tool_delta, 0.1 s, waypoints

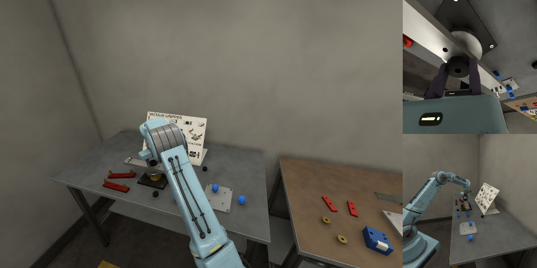R -244 548 662, 0 100 -1, 72 0 69, 40. Base. Camera 664, 0 50 87, 100 0 0

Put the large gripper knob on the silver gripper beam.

R500500500500499499516 B500500500
